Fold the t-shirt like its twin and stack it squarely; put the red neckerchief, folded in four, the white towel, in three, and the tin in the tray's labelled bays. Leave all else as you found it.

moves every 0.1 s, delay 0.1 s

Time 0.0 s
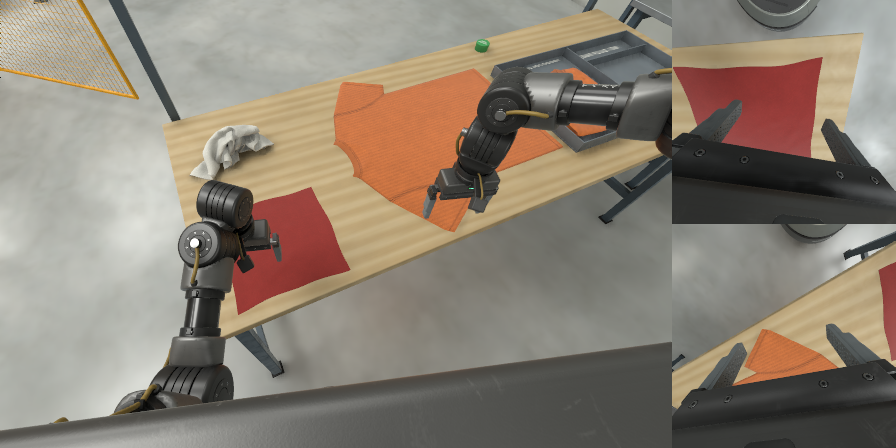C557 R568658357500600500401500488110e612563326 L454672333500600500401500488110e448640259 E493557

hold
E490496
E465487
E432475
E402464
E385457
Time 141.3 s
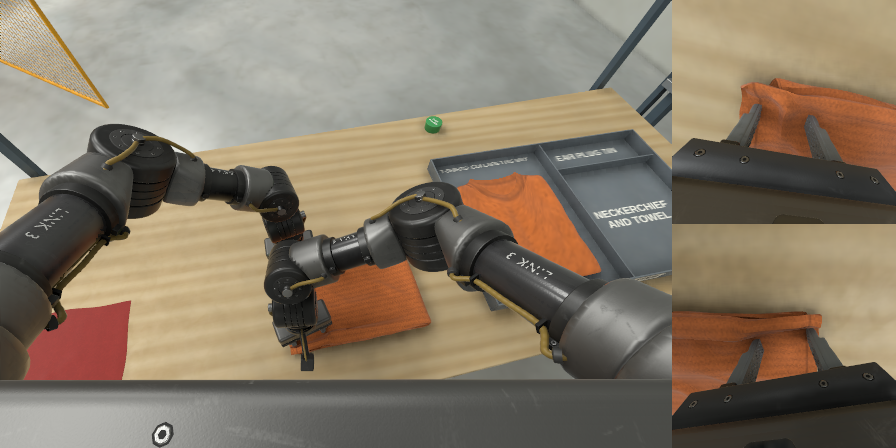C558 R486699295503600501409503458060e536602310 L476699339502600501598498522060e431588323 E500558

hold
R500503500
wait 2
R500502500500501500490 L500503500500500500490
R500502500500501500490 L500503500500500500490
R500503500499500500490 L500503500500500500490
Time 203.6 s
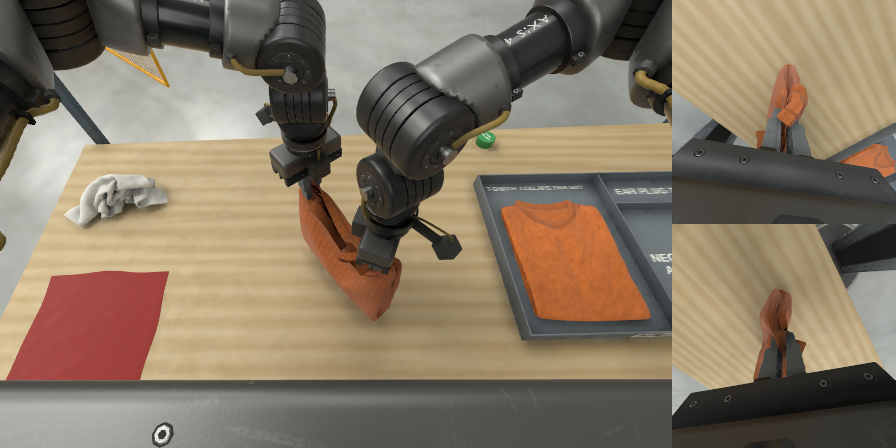C558 R520624309500600500467500406007e570530329 L488625343501600501574499567009e434533329 E500558

R504483509500493500500 L491483494499487500500e490485496
R504484509499493500500 L491484494499487500500
R505484509500493500500 L491484494500487500500e491486496
R505485509500493500500 L492485494500487501500e493482495
R505486509500493500500 L492486494500487500500e493484495
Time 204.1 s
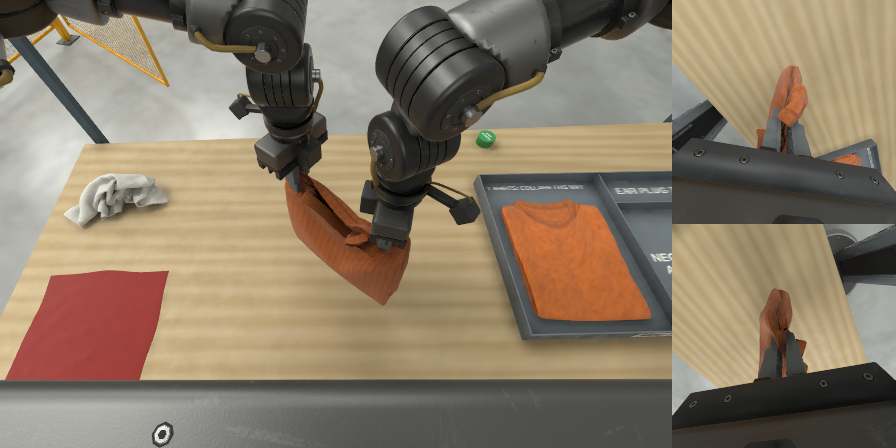C558 R522616314499600500479500402007e577524327 L484616340500600501557499582009e429525327 E500558

R504489510500493499500 L492489493500487500500
R503491510500494499500 L493491493500488500500
R502492511500494500500 L493492492499487500500
R502493511500494500500 L494492492499487500500
R502494511500494500500 L495493492500487500500
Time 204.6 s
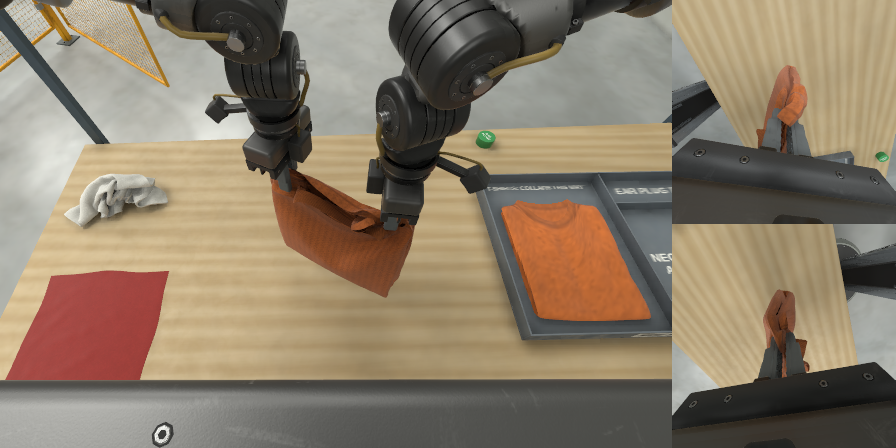C558 R523612319500600500489500401007e580520325 L481612337501600500539500592009e425521325 E500558

R503493510500495500500 L495493492500487500500
R503494510500495500500 L495494492500487500500e496491496
R502495510501496500500 L496496491500487500500e500485494
R501497510501496500500 L497497490500487500500e500488495
R502497509500497500500 L499497489499488500500
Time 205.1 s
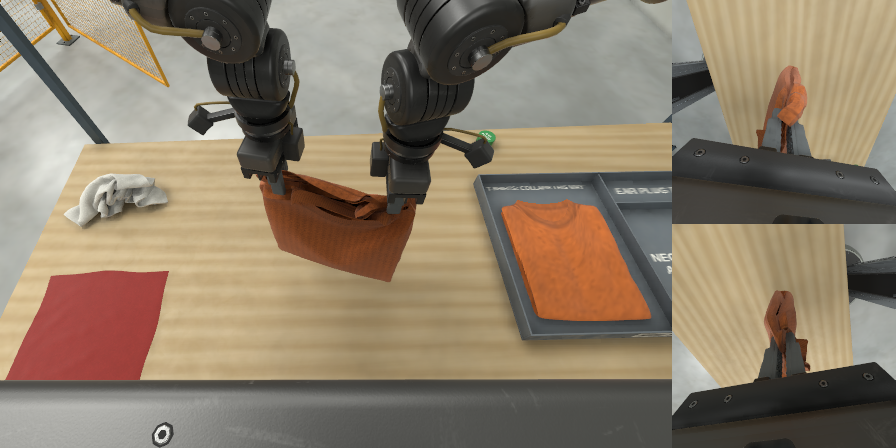C558 R524609325500600500498500400007e582519324 L479609332501600501514499599009e422517323 E500558

R502498509500497500500 L499497491499489500500
R501498508500497500500 L499498493500490500500
R500499506 L499499494500492500500
R500499504500499499500 L499499495500495501500
L499499497500497501500
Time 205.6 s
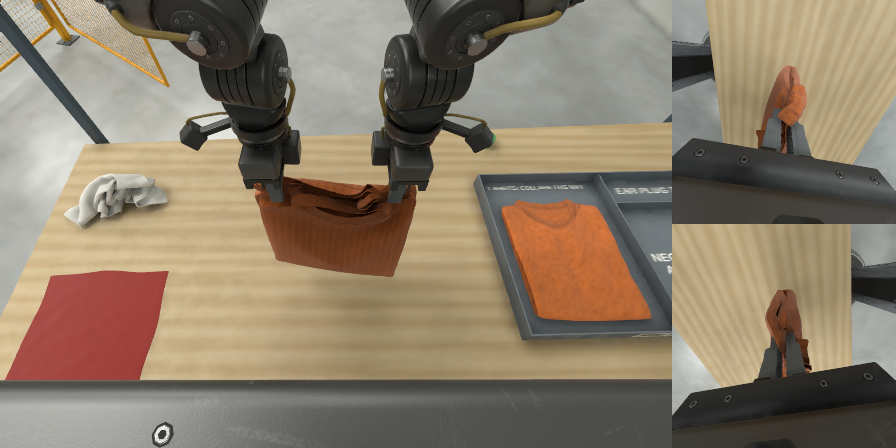C558 R525609329500600500502500400007e582518324 L478609329500600500501500600009e422516323 E500558

hold
L500500500
hold
R500500500500499500500
hold
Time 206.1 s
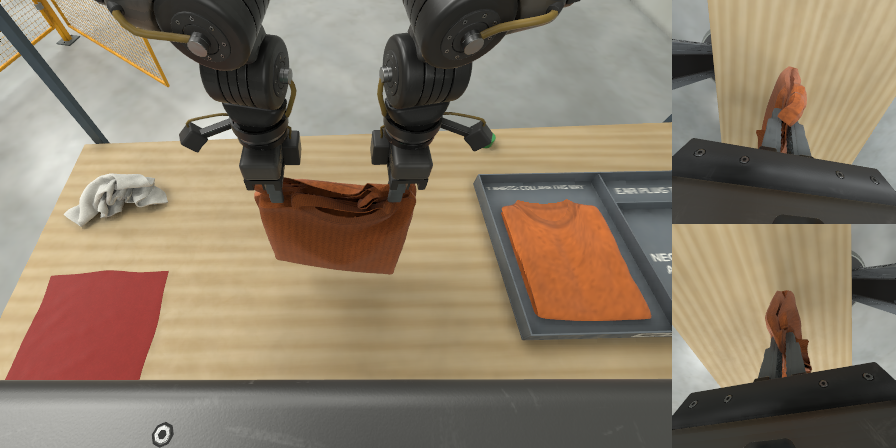C558 R525609329500600500502500400007e582518324 L478609329500600500500500600009e422516323 E500558

hold
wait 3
B500500499
B500500494
B500500487
B500500479
